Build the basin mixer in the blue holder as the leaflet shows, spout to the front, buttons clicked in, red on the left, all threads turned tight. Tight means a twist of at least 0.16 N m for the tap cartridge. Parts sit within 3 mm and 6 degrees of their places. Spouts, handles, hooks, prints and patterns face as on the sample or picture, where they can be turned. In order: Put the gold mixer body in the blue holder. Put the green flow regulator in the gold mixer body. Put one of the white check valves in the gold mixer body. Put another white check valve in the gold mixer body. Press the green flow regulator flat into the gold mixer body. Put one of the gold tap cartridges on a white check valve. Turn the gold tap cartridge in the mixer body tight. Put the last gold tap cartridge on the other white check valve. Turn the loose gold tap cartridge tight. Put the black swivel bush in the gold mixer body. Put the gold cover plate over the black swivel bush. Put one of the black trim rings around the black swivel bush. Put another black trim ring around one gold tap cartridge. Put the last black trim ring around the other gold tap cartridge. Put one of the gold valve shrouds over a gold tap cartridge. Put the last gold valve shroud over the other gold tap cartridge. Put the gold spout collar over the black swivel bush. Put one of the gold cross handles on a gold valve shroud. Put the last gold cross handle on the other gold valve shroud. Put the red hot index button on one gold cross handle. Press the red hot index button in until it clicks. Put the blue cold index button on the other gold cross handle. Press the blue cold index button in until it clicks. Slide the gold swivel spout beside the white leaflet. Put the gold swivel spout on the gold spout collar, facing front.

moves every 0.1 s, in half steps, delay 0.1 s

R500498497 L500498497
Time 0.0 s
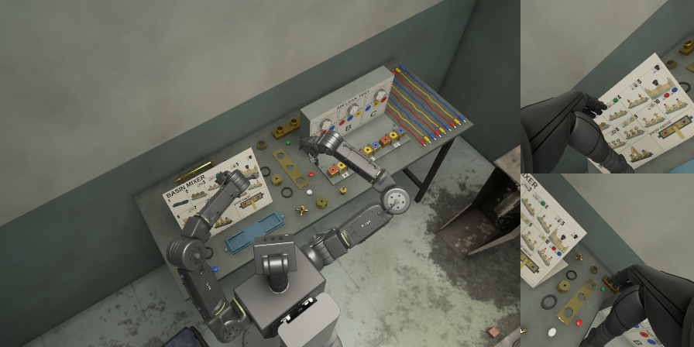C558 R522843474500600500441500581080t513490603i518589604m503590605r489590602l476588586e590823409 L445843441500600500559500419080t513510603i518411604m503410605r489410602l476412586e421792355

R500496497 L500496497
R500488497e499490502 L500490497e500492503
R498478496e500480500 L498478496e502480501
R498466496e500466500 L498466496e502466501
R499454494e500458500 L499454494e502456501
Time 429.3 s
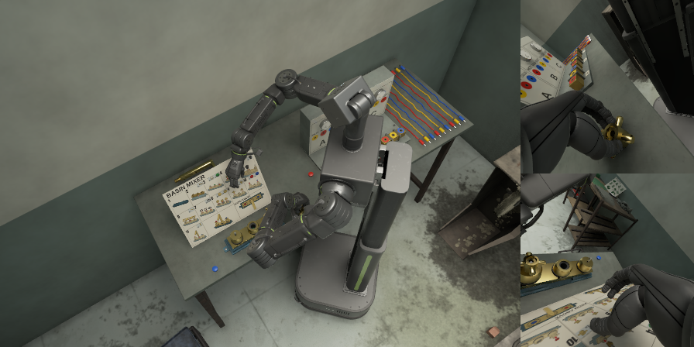C558 R448873465501600501454501411039t513513605i520565605m505565605r492534555l482533550e506812540 L514918452500600501421501439022t513480604i520446605m505444605r492466555l482467550e477844375

Lt501487497i499507498r500500498l501500498
Lt501486497i499508498m499508498r500500498l501499498
Lt502484496r500500498
Lt502483495r500500498l500500498
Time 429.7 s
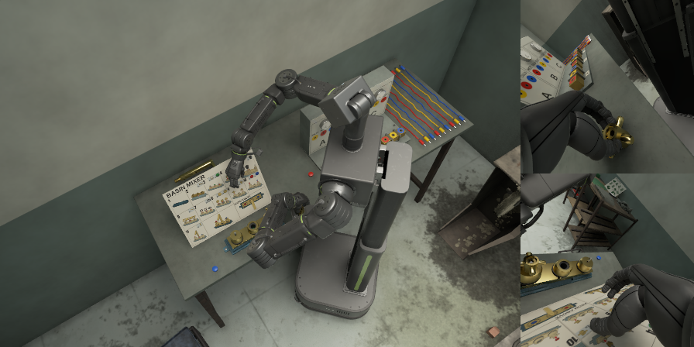C558 R448873465501600501454501411039t513513605i520565605m505565605r492534555l482533550e506812540 L514918452500600501421501439020t513479604i520447605m505446605r492466552l482467547e477844375

Lt502482495i499508498m500508497r500500498l500500498
hold
Lt502481494i498510497m500510496r500499498l500499499
Lt502479494l500499499
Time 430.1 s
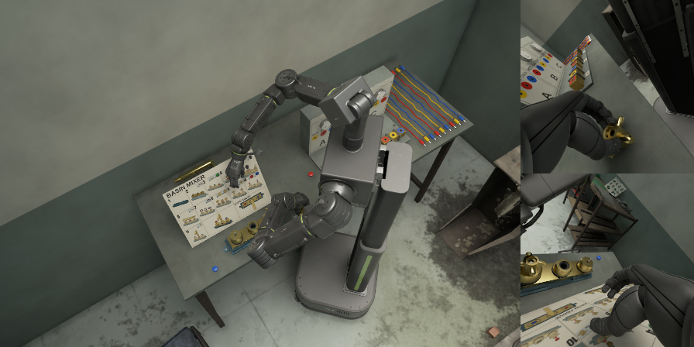C558 R448873465501600501454501411039t513513605i520565605m505565605r492534555l482533550e506812540 L514918452500600501421501439020t513479604i520447605m506446605r492466550l482467545e477844375

Lt502478493i498511496m499511496
L501498498
L498482496t503476492i498512496m499512495r500499498l500499499
L493460489500498500500t503475491e484474485
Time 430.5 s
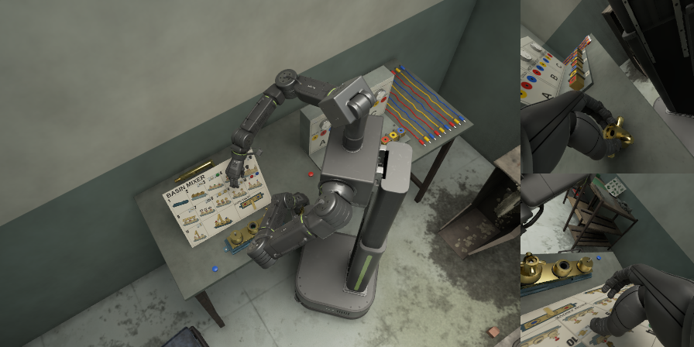C558 R448873465501600501454501411039t513513605i520565605m505565605r492534555l482533550e506812540 L514918452500600501421501439019t513479604i520447605m505446605r492465549l482466544e477844375

L474434472500492500500
L456416449502484501500
L440410431503478500500
L433410423503474500500
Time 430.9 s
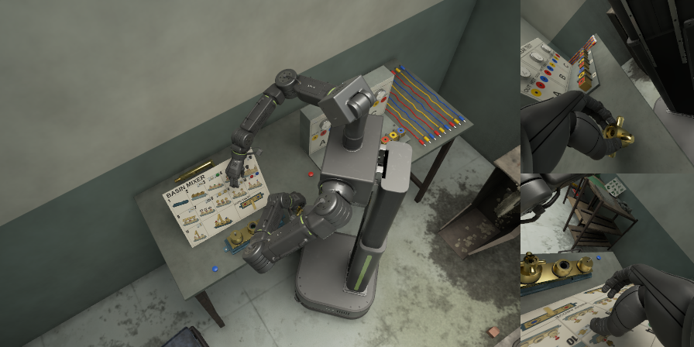C558 R448873465501600501454501411039t513513605i520565605m505565605r492534555l482533550e506812540 L509907447500600501424501435019t513478604i520447605m505446605r492464547l482465543e474838369

R502498497 L428412420504470498500
L424414422504468498500
L418420424504466498500
L409426428503466500500
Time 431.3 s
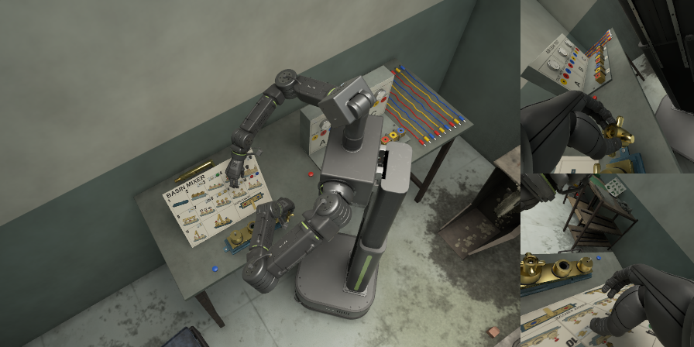C558 R448873465501600501454501411039t513513605i520565605m505565605r492534555l482533550e506812540 L496892433500600504437503422019t513478604i520447606m505446605r492464547l482465543e476825349

L399436434503466500500
L390446443503466500500
L380460455504466498500
L371474466503466500500
